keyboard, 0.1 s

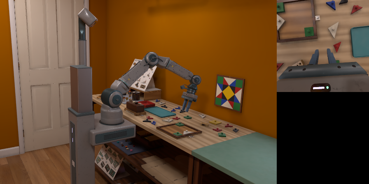R 347 513 1828, -29 94 -18, -52 0 85, 28. Base. Camera 604, 1 21 98, 100 -2 0

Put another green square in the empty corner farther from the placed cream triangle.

> d10 f4 w21 q2 l1
